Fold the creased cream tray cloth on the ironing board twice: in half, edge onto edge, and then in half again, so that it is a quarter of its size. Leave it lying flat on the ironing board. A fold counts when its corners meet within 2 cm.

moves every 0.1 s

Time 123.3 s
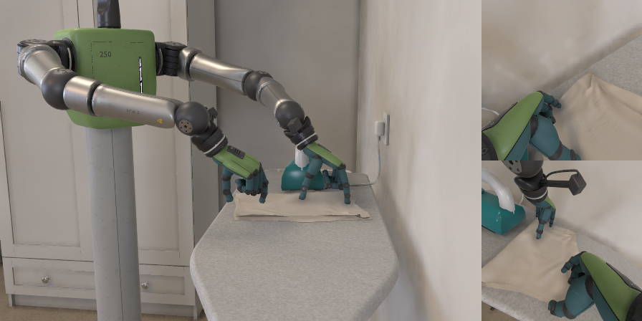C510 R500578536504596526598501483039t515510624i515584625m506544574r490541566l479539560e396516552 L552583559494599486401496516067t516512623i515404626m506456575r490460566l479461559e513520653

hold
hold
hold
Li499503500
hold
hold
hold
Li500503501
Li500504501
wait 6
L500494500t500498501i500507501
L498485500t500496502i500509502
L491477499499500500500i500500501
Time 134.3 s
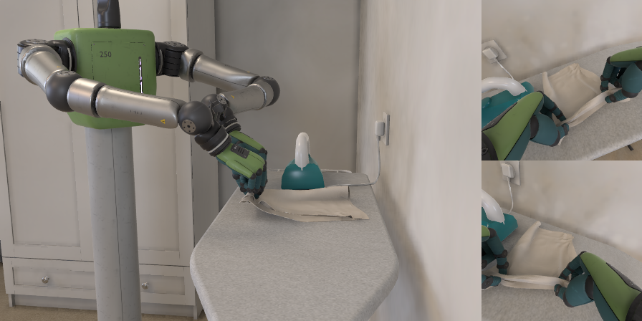C510 R504577537508594533596501473000t516539623i516556624m507544565r490542558l478541552e398518554 L505576568496594466401500510000t515460623i516444624m507455565r490458558l479459552e518525665

R493491500500501499500 L495491500500503498500e502493499
R489485500500501498500 L492485500499504497500e502490498
R486481500500501498500 L490481499499504497500
R484477501499502498500e475484485 L490477499499505496500
R483475501499502498500e474482486 L488475499499506496500
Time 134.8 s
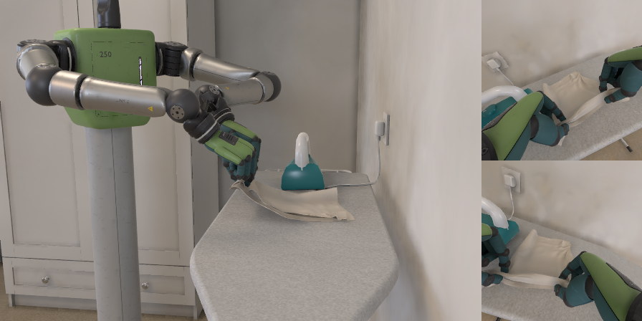C510 R498568537512594532596498470000t516539623i516556624m507545565r490542558l478541553e387512547 L501567568499594465402505518000t516460623i516444624m507455565r490458558l478459553e519521664

R483474500500501498500e475484488 L488473500499506495500
R483474500500501498500e476485490 L489473499499506495500
R484473500500501498500e477485491 L489474499499506496500
R485474501500501498500 L489475500500505497500
R487477501500501498500 L491477499500504497500
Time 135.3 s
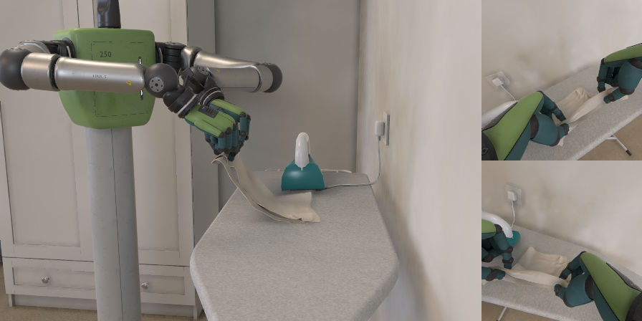C510 R490555537517594531595494468000t516539623i516556624m507545565r490542558l478541553e375504542 L495554567502593463405513527000t516460623i516444624m507455565r490458558l478459553e519514662

R489479500500501498500 L493479499499504497500
R492483500 L494484499499503498500
R495489500 L496489500500502499500
R497495500500500500500 L498494500500501499500
hold
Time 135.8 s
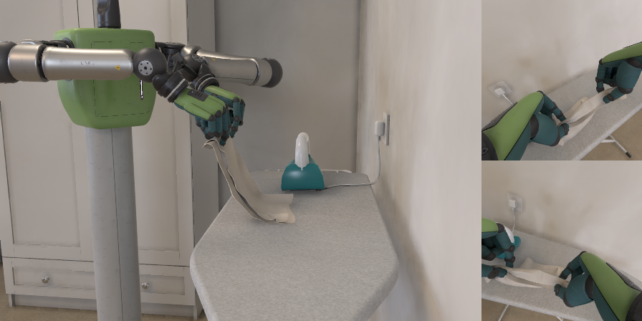C510 R485546537519593530594491467000t516539623i516556624m507545565r490542558l478541553e369501541 L492545567504593462407517532000t516460623i516444624m507455565r490458558l478459553e519510661

R500500500
hold
hold
hold
R500505498 L498506498e499500498
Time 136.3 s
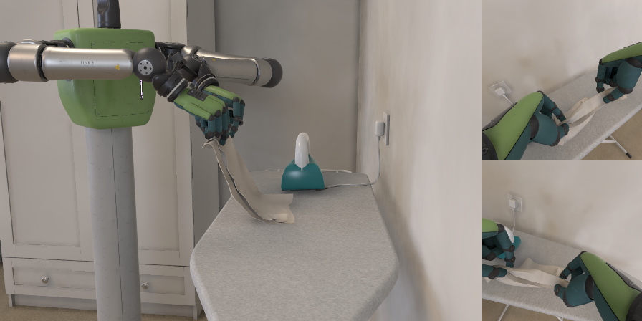C510 R485546537519593530594491467000t516539623i516556624m507544565r490542558l478541553e369501541 L492545567504593462407517532000t516460623i516444624m507455565r490458558l478459553e519510661

R499512495 L496514495e497503495
R500519492499500499500 L495521492
R502524490499501498500 L496527490500501500500
R505529489499501497500 L499531490499501499500
R509530489498502496500e507516503 L504531491499502499500
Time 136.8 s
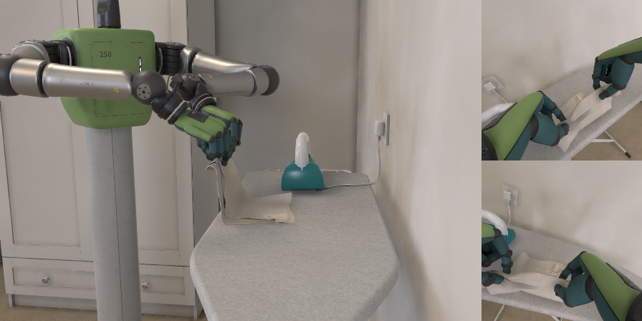C510 R486557533522593529594489467000t516539623i516556624m507545565r490542558l478541553e370508541 L490557563504592462407518533000t516460623i516444624m507455565r490458558l478459553e517516658

R516527492497503494500e511515504 L512528494499503498500
R523524496496503492500e515517506 L521523496499503498500
R527524499496504491500t500504499e518519508 L527522498499503498500
R528525500496504491500e520519510 L528522499499504498500
R525524500497503492500t500505499i501495499m500500499e520519511 L524522500499504498500t500496499i501504499l500499500
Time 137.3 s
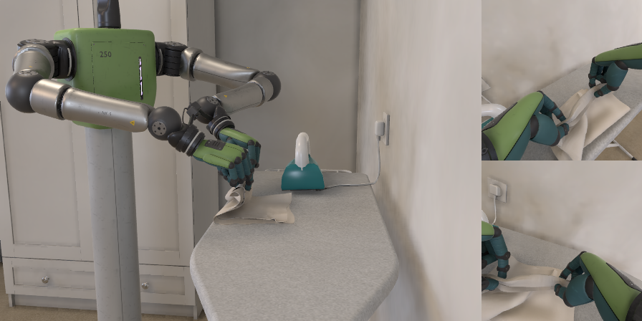C510 R500572530537590521588472462000t516540623i516556624m507545565r490542558l478541553e379517545 L503572561505592461411522539000t516460623i516444624m507455565r490458558l478459553e518521663

R521522499498503493500t500506498i501493498r500500499l500501499 L520520499499502498500t500497499i500503499
R515517498498502495500t500502499i501497499 L515516499499501499500
R510512499498502497500t500503499i501497499 L510511499499501499500e501501503
R505506500m500500501l501500500 L505505500
R501502500r500500501l501499501
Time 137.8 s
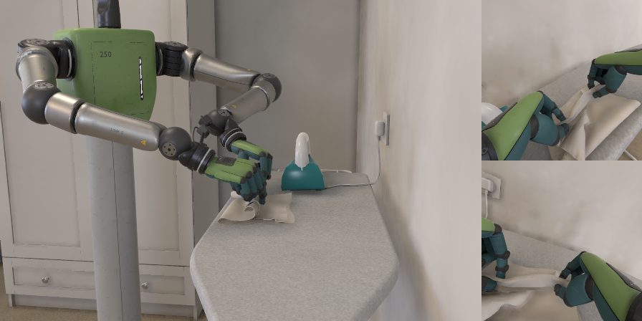C510 R507579530544588517585466460000t516540623i517556625m507544564r490542557l478542552e385524549 L509578560506591459412524541000t516460623i516444624m507455565r490458558l478459553e519523666

hold
hold
hold
R505502500 L506503499
R511504499500499500500 L512505498
R513506500 L515506499
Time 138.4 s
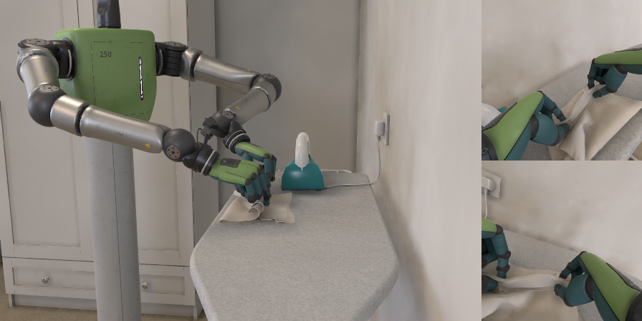C510 R510580530544588517585466461000t516540623i517556625m507544565r490542558l479541553e388526551 L512579560506591459412524541000t516460623i516444624m507455565r490458558l478459553e519523667

R513505499 L515505499
R513505499 L515505499
R511504499 L514504499
R506503500 L508502499
R502501500
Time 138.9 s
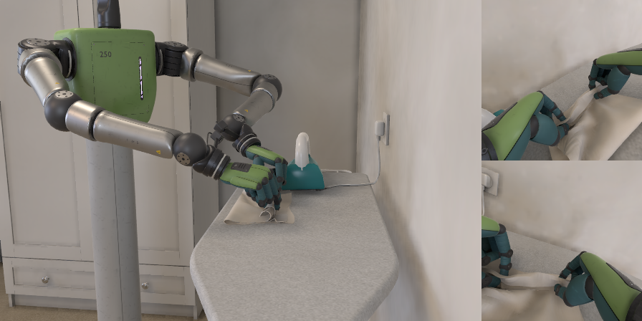C510 R515582529543588517585466461000t516540623i517556625m507544565r490542558l479541553e395529556 L519581559506591459412524541000t516460623i516444624m507455565r490458558l478459553e520524668

hold
hold
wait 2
R500500500501500500500 Ll500501500
R501500500t499500500i499499500m500500502r500500502l501500502 L501500500t500499500i500501500m499500502r500500502l501500501
R502500500t499494501i499505501r500500504l500499502 L502500500t499506501i499495501m499501505r500503503l501503503
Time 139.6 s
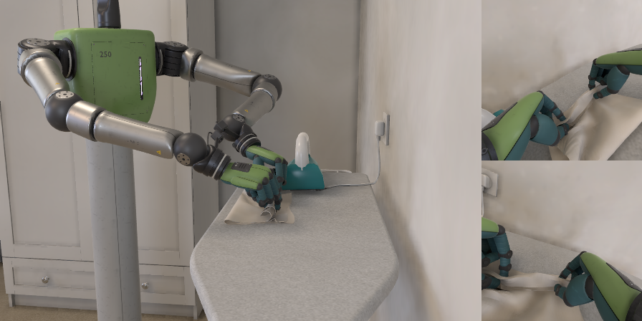C510 R515582529544588518585466460000t516539623i516557625m507544566r490542559l479541554e396530557 L519581559506591459412524541000t516460623i516444625m506455566r490458559l478459553e520524668

R502499500t499493501m499499507r500498506l500499505 L503499500t499507501m500501508r500501506l501503504
R502498500t500490501i499509500m500500504r500500504 L502498500t500511501i499491501l500501505
R501495500i499506500m500500502r500500502 L501496500m500501504r500500504
R500492500m500500502r500500502l500500502 L500492500t500505500m500500502r500500502l500499503
R499490500t500498500r500499502 L499489500r500500502
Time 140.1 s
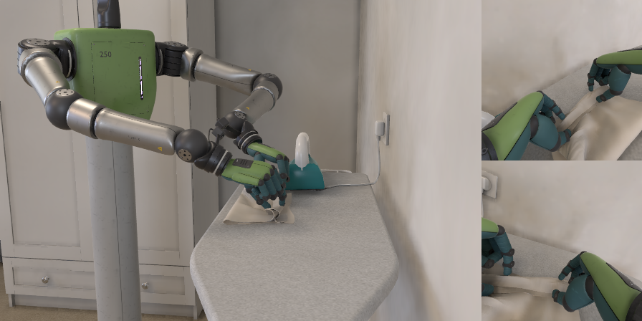C510 R516580529544588518585466460011t515529624i515565625m507544571r490541564l478540558e396528556 L519579559506591459412524541011t515472624i515435626m506457574r490460565l478461559e520523669

R496488500m500500502 L497488500e502491499
R494487500m500500502 L494488500
R493490500 L493489500
R494493501 L495493500
L497497501
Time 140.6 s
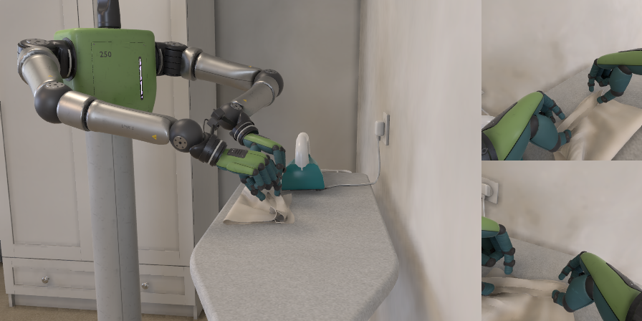C510 R513574530544588518585466460012t515528624i515566625m507544574r490541566l478540559e392524552 L517574559506591459412524541012t515472624i515434626m507456574r490460566l479461560e521520668

hold
R500500500 L500500500
hold
Ri500501500
Rt514506500i500511501m499500505r500499501
Rt538523492i498540496m498511532r500498515l501499507
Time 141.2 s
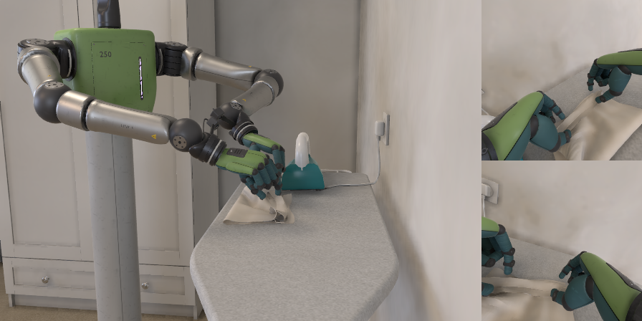C510 R513574530544588518585466460013t524531625i515573626m506543578r490540567l478539560e391524552 L517573559506591459412524541012t515472624i515434626m507456574r490460566l479461560e521520668

Rt548541477i505560485m496554551r496523547l497507530
Rt534554462i510559474m497598527r493575548l487542544
Rt503556456i509533480m500595492r492603511l479575522
Rt489537470i507514488r496578483l485572494
Rt491514489i504506494m502511492r500524487l494535487
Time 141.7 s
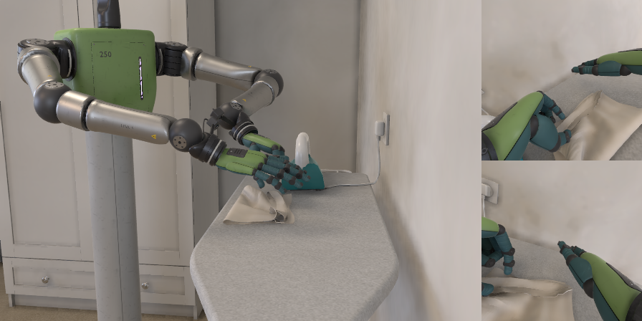C510 R513574530544588518585466460028t560602574i525640601m504651605r482640603l460615593e391524552 L517574559506591459412524541012t515472624i515434626m507456574r490460566l479461560e521520668

Rt496500502i503500500m501490508r501501499l499511491
Rt496491511i502488511m500447522r502472516l500495504
Rt488485516i502480516m500405496r505423508l508458514
Rt480481516i502478515m501410454r507405467l517424492
Rt479485509m502449442r505434443l516432461
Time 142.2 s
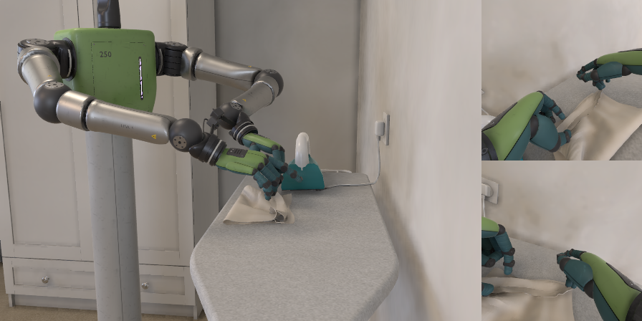C510 R513574530544588518585466460000t543585593i529619617m506543589r489543594l467550595e391524552 L517574559506591459412524541012t515472624i515434626m507456574r490460566l479461560e521520668

Rt487491504i500490505m501488464r502480450l516469452
Rt494497499i500493503l506496474
Rt498498500m500500494l500502493
Rm500501495r500500498l500500498
R500501499499501503500l500500498
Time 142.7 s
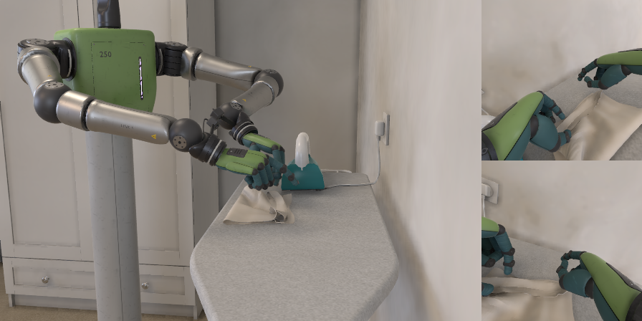C510 R512574529543588518585466460000t533579594i529610621m506540564r490537559l478538556e391524552 L517574559506591459412524541012t515472624i515434626m507456574r490460566l479461560e521520668

R499502497499502506500r500500499
R498502495499502508500l500500498e508484500
R497504494498503510500l500500499
R498504494498504511500
R498505494498504510500
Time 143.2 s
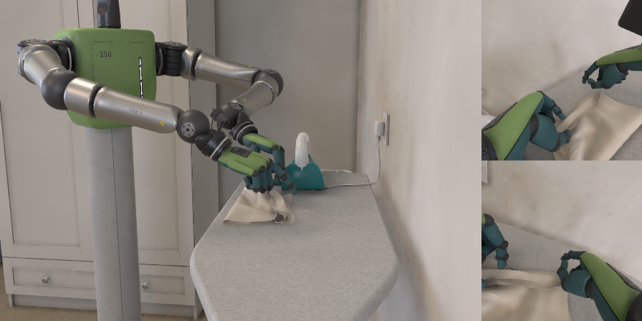C510 R511576527528595513588480456000t533578594i529610621m506540564r490537559l478538554e396517552 L517574559506591459412524541012t515472624i515434626m507456574r490460566l479461560e521520668

R498506494498503510500
R498508496498503510500
R499511498498503509500
R499514498499502508500
R500514499499502505500
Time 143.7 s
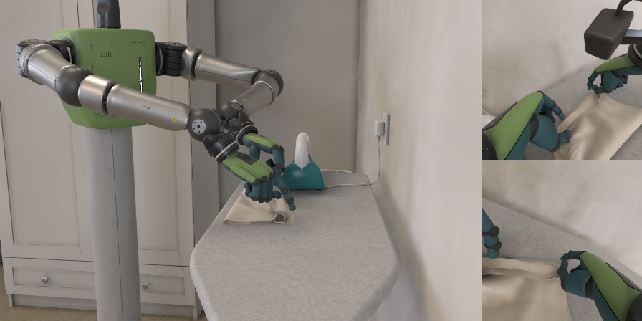C510 R509582525513599510588493452000t533578594i529610621m506540564r490537559l478538554e403515556 L517574559506591459412524541012t515472624i515434626m507456574r490460566l479461560e521520668

R500513500499501503500
R500508500
hold
hold
hold
R500499501500501502500
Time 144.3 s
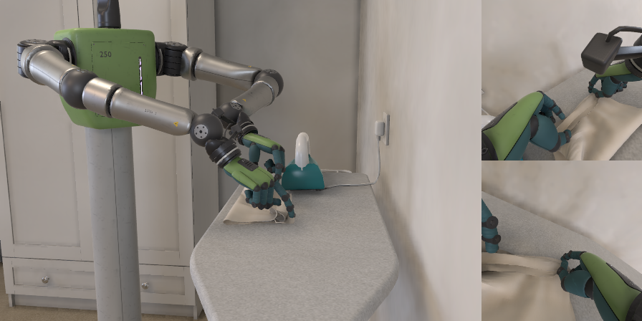C510 R509585525511599509587494452000t533578594i529610621m506540564r490537559l478538554e405517558 L517573559506591459412524541012t515472624i515434626m507456574r490460566l479461560e521520668

R499499502501501503500
R499499503501501504500
R498500502500501505500
R497500503500501505500
R495500503500501504500
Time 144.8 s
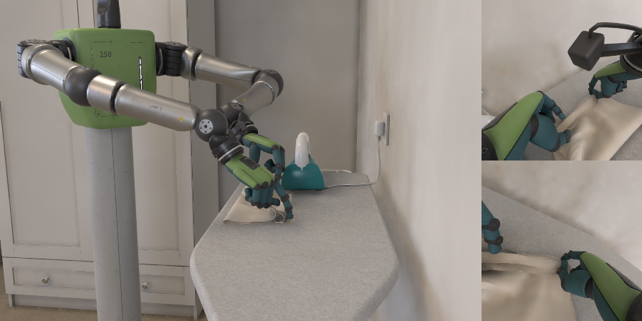C510 R508585526504599510587502450000t533578594i529610621m506540564r490537559l478538554e408515560 L517574559506591459412524541012t515472624i515434626m507456574r490460566l479461560e521520668

R493499503500500503500
R491499502501500503500
R494500501
R498502500
hold
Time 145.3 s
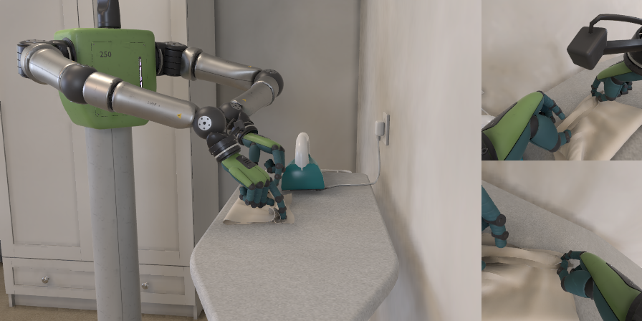C510 R505585527500599511586505450000t533578594i529610621m506540564r490537559l478538554e406514558 L517573559506591459412524541012t515472624i515434626m507456574r490460566l479461560e521520668

R500502500
hold
R502501500
R503500500
R504500501
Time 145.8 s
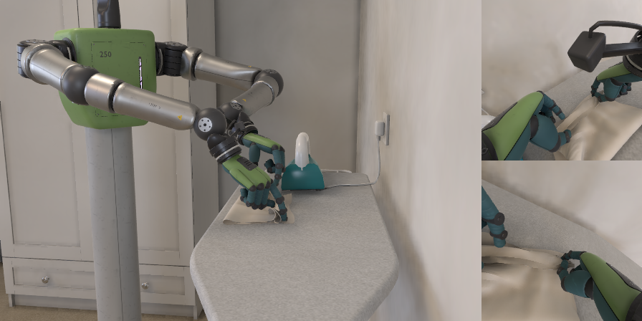C510 R506586527500599511586505450000t533578594i529610621m506540564r490537559l478538554e407514559 L517574559506591459412524541012t515472624i515434626m507456574r490460566l479461560e521520668

R505500500
R505500499
R505500499
R504500500
R503501500
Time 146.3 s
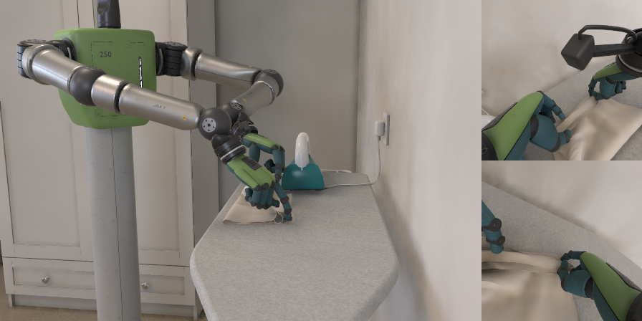C510 R508585527500599511586506450000t533578594i529610621m506540564r490537559l478538554e410515562 L517574559506591459412524541012t515472624i515434626m507456574r490460566l479461560e521520668

hold
hold
hold
R500498499499500500500
R499496498
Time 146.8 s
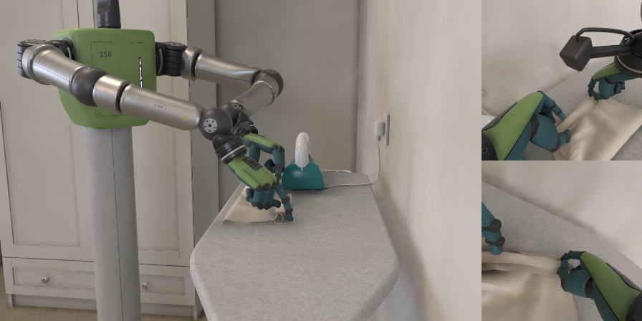C510 R509585527500599510586505450000t533578594i529610621m506540564r490537559l478538554e410516562 L517574559506591459412524541012t515472624i515434626m507456574r490460566l479461560e521520668

R497496498
R495498498
R494499499
R493500498
R494501499
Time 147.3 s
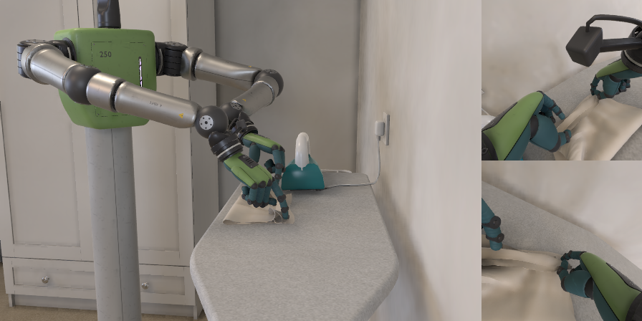C510 R506584526500600510586505450000t533578594i529610621m506540564r490537559l478538554e407514559 L517574559506591459412524541012t515472624i515434626m507456574r490460566l479461560e521520668

R495501499
R497501500
R499501500
hold
R500501500
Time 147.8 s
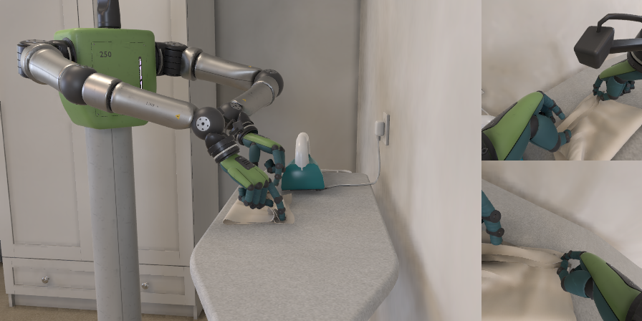C510 R505585525500600510586505450000t533578594i529610621m506540564r490537559l478538554e405514558 L517574559506591459412524541012t515472624i515434626m507456574r490460566l479461560e521520668

hold
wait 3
R500501501
R500502501
hold
R500501500e501497500
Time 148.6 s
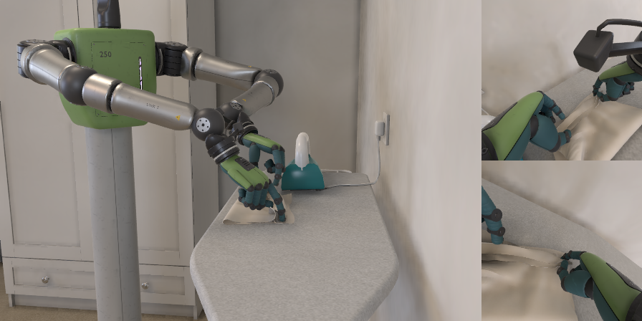C510 R505586526500600510586505450000t533578594i529610621m506540564r490537559l478538554e405515558 L517574559506591459412524541012t515472624i515434626m507456574r490460566l479461560e521520668

R500502500
Ri499500501
hold
R500500500
Ri499499500
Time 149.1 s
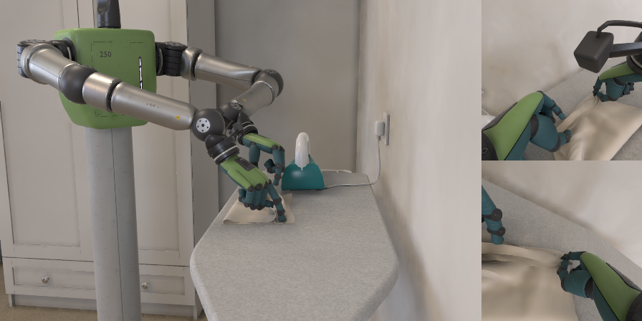C510 R505586526500600510586505450000t533578594i529610622m506540564r490537559l478538554e405514558 L517573559506591459412524541012t515472624i515434626m507456574r490460566l479461560e521520668

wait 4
Ri500499500
R500501500
R502502500
R504501500
R505501500i499499500
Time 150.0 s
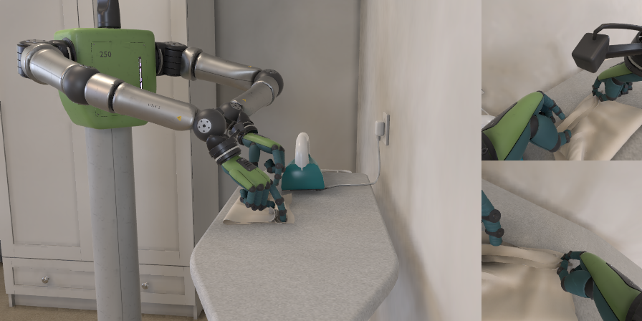C510 R506586525500600510586505450000t533578594i529609621m506540564r490537559l478538554e407514559 L517573559506591459412524541012t515472624i515434626m507456574r490460566l479461560e521520668

R505501500
R504501500
R505501500i501502500
R505501500
R504501500
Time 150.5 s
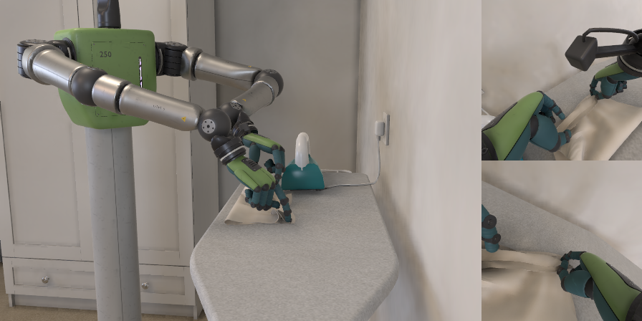C510 R508586525500600510586505450000t533578594i528609622m506540564r490537559l478538554e410516562 L517573559506591459412524541012t515472624i515434626m507456574r490460566l479461560e521520668

hold
Ri500502500
hold
Ri501501499
R500501500
R501495500 L499500500500499500500
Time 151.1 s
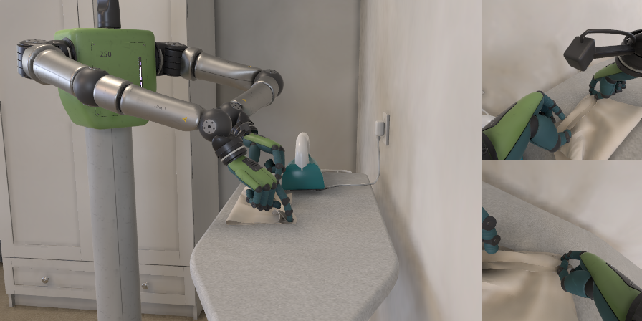C510 R509586525500600510586505450000t533578594i529610621m506540564r490537559l478538554e411516563 L517574559506591459412524541012t515472624i515434626m507456574r490460566l479461560e521520668

R501487500 L497499501500497501500t500502500i500498499
R497481499501498499500 L493499502501495503500
R492479498502496497500i499500500 L490500503501492504500i500498500
R487482497504493496500 L489500503501491504500t500503500i500497500
R483488496505491495500 L488501503501491504500
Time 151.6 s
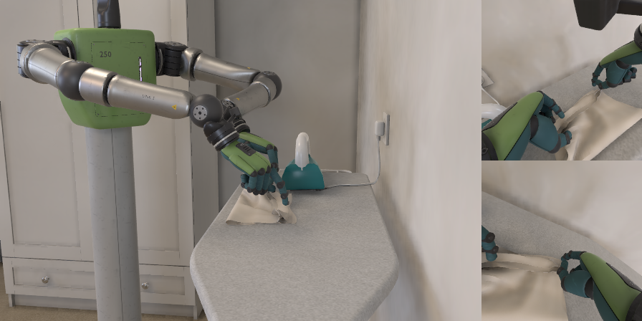C510 R505576525504599514590503457000t533578594i529610621m506540564r490537559l478538554e404512556 L512573561506592461406519529016t515475624i515431625m507456574r490460566l479461560e519521665

R477497496505491494500 L487503503501490504500
R474505497504492494500 L487505503501490504500
R477511499503494495500 L490508502501492503500
R484514500502496497500e482509493 L495511502501495502500
R491515501 L498513501500498502500
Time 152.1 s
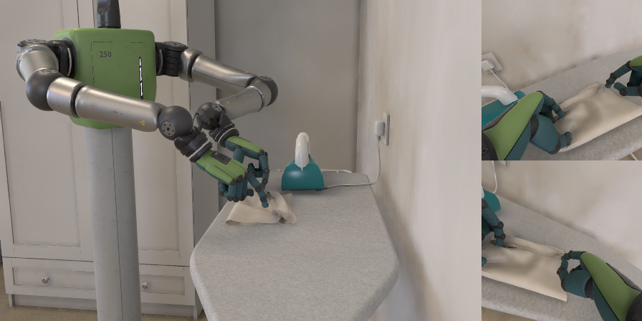C510 R494580524510598520594497467000t533578594i529610621m506540564r490537559l478538554e389517549 L507577562506593463402513516018t515476624i515430625m507456574r490460566l479461560e516525661

R496514501 L500514500500499502500e499503499
R498512500501500500500 L501512500
R499509499 L501508499500500501500t500503500i499497500
R500505501 L501506500
R501502501 L500502500i500497500
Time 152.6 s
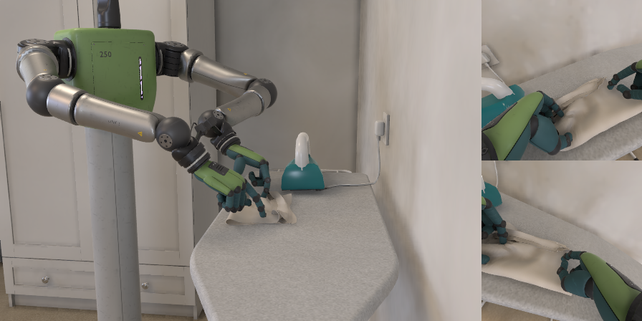C510 R493585524510597521595497467000t533578594i529610621m506540564r490537559l478538554e388520549 L507583562504593463402511515021t515478624i515428625m507456574r490460566l479461560e515527661

hold
L500500500t500504500i500497500
R503499500 L502500500500500501500
R505499500500501501500 L503500500i500497500
R506499500499502501500 L503500500500499501500t500504500i500496500
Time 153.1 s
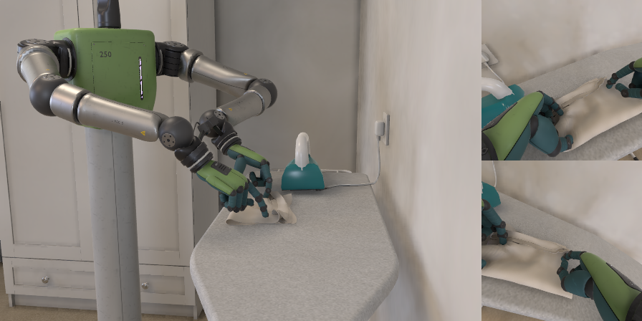C510 R495585524510597521594498467000t533578594i529610621m506540564r490537559l478538554e390520550 L508583562503593463402510516026t515482624i515425625m507456574r490460566l479461560e515527661

R506499500 L503500500500499501500i500497500
R506500500500501500500 L503499500500499501500t500505500i500495500
R506500501500501500500 L503499500t500503500i500498500
R506500501500502501500 L502499500500499499500t500505500i500495500
R506499500 L502500500t500502500i500498500
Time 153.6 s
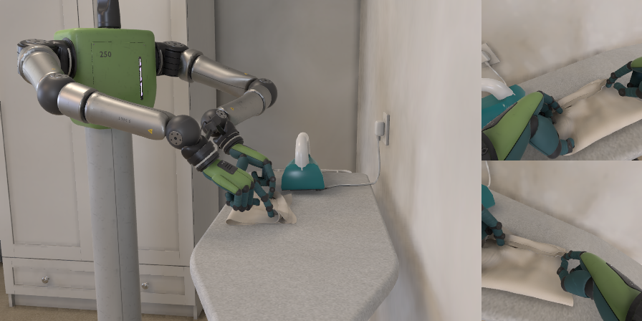C510 R498585524509598520593498464000t533578594i529610621m506540564r490537559l478538554e394519552 L509582562504593463401509513036t514488624i515418625m507456574r490460566l479461560e515527661

R506499500500501500500 L503500499500499499500t500506500i500494500
R506499500499501500500 L503499499t501502500i500498500
R506500500499502500500 L502499500500500499500t501507500i500494500
R507500501500502501500 L503499500500500499500t500502500i500499500
R507500500 L503500500500499499500t500506500i500494500
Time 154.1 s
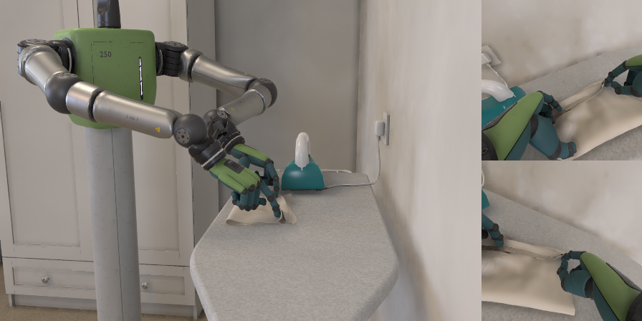C510 R502585525509598519592499461000t533578594i529610621m506540564r490537559l478538554e398519554 L511582562506593463401511513045t515494624i515413625m507456574r490460566l479461560e515526661

R506499500500501500500 L502500500500499499500t500501500i500498500
R506500501499502500500 L502500500t500506500i500493500
R506500500 L503499500t500502500i500498500
R506500500500501501500 L503499500t500507500i500494500
R506500500500501501500 L502500499t500502500i500498500
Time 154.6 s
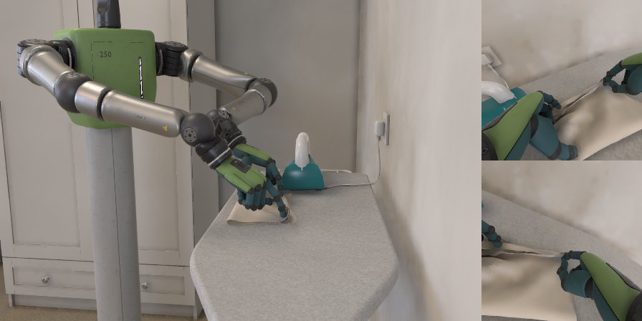C510 R505585525509598519591500459000t533578594i529610621m506540564r490537559l478538554e402519557 L512582562506593463401512512056t515501624i515405625m507456574r490460566l479461560e515526661

R506500500500502500500 L503500499500499501500t500507500i500494500
R507500500 L503500500t500502500i500498500
R506500500499501500500 L503500500t500507499i500494499
R506500501499501501500 L503500500500500501500t500503500i500498500
R506500500500502501500 L503500500t500507499i501494499
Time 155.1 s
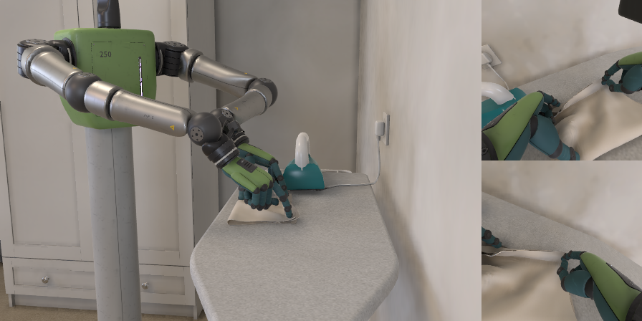C510 R508585525508598518590500457000t533578594i529610621m506540564r490537559l478538554e407519560 L514582561505593463401510511066t515508624i515398625m507456574r490460566l479461560e516526661

R507500500 L503500500
R507500501500501500500 L503500500
R505500501499501500500 L502500500500500501500
R503500500 L502500500
R501500500500501500500
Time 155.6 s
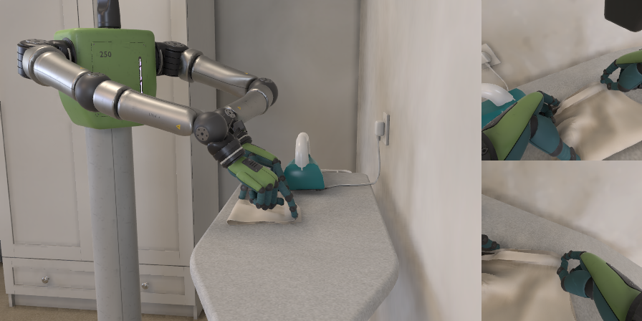C510 R511585525509598517589500455000t533578594i529610621m506540564r490537559l478538554e412519564 L515582562504593463401509511071t515512623i516396624m507456574r490460566l479461560e516526662

hold
hold
hold
R500494499 L499495500501501497500t500498500i499500500
R499486498 L498491499501502495500t500495501i499505501m500500499l500500499
